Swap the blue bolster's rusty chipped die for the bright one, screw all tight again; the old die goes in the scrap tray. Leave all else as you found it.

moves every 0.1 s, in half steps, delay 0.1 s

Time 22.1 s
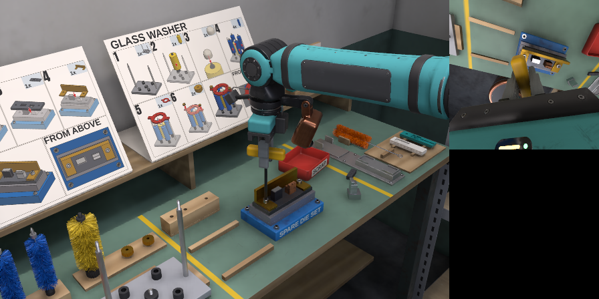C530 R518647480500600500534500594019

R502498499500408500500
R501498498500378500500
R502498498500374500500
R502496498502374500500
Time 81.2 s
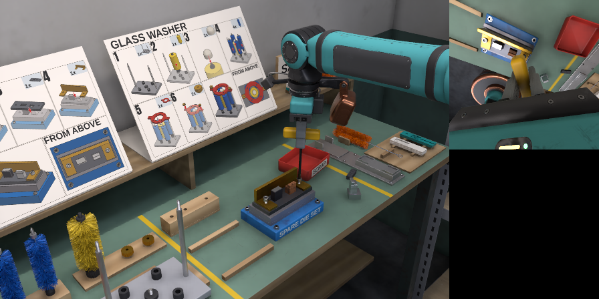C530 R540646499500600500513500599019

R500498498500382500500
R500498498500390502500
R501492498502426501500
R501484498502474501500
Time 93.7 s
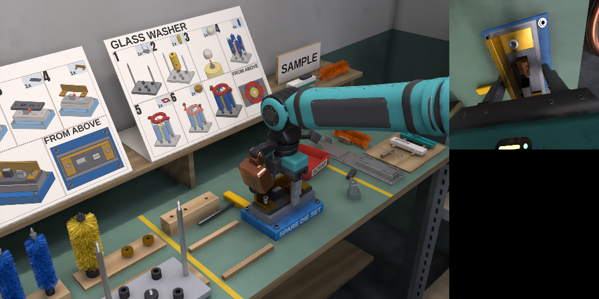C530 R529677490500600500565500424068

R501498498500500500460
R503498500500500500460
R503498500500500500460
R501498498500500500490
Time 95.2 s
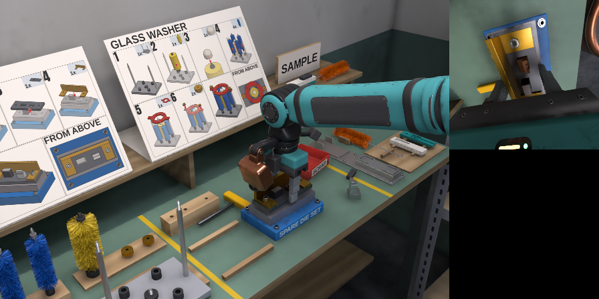C530 R529675490501600500565500424056

hold
hold
hold
hold
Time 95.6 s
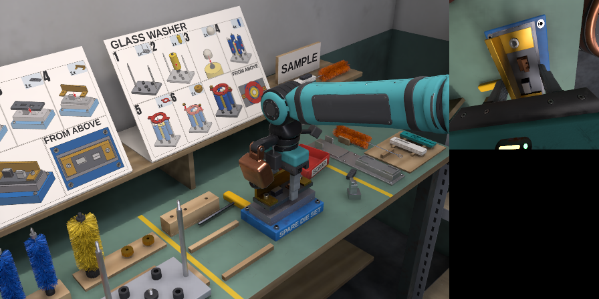C530 R530674490501600500565500424056

R500466500
R499442502
R493422518
R487424539
R474446576
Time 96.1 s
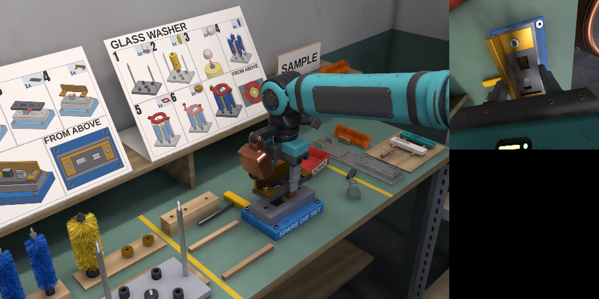C530 R529666491500600500565500424056

R465474602
R459502615502500501500
R461520609
R471550583502500501500
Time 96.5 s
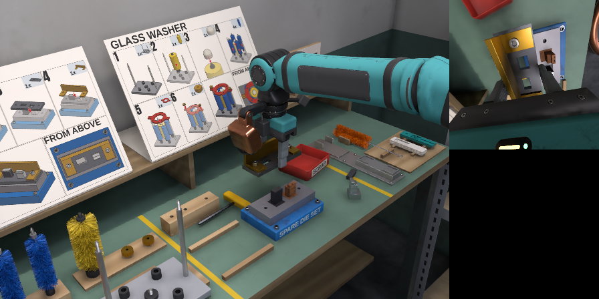C530 R523661508500600500565499424056

R481582555
R492600525
R499598507
R501574498
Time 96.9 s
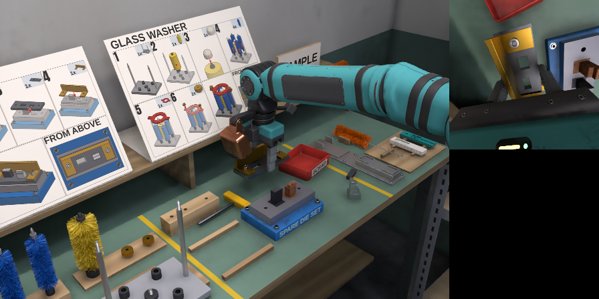C530 R518675520500600500565500424056

R501550496
R501530496
R501518496
R503508497
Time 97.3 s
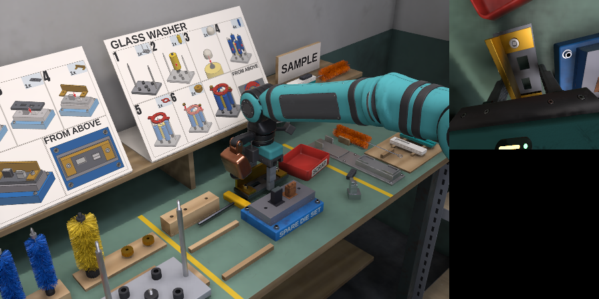C530 R518687520500600500565500424056

hold
hold
hold
R500498500500500500514
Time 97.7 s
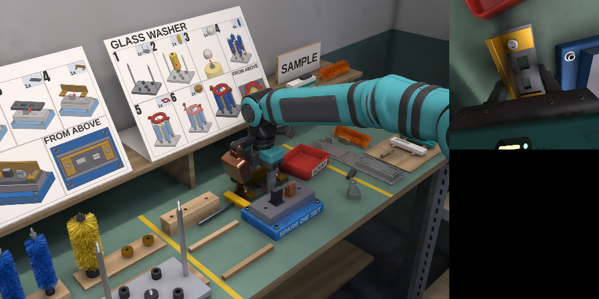C530 R519690520500600500565500424056

R500498500500500500512
hold
R501500498
hold
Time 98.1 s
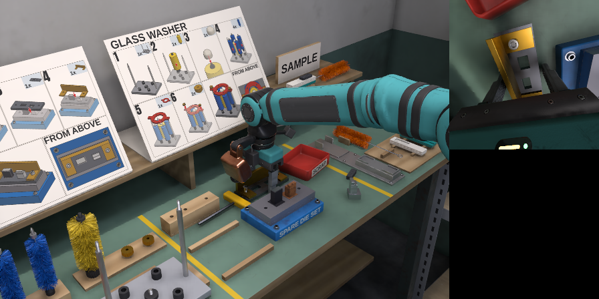C530 R518690520500600500565500424068

hold
hold
R501472498
R501444498500502503500
R500414497500508506500
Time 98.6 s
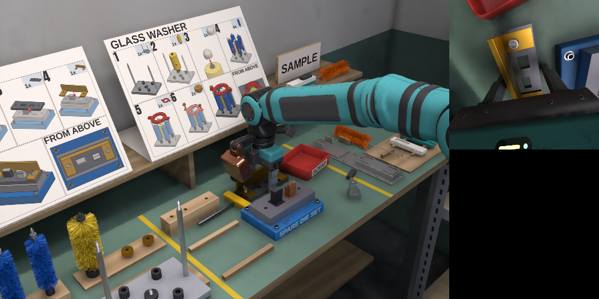C530 R518688520500600500565500424068

R498404499501518511494
R497408497500534518500
R499420494502548527495
R503434485503556531500
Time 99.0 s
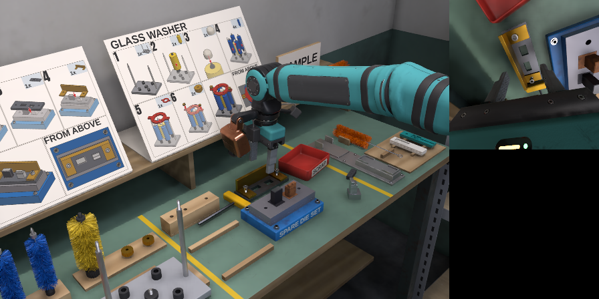C530 R518673520494600501557504418062

R508446477504558534495
R516460468503558534500
R524474459503558535495
R529486449503558533500
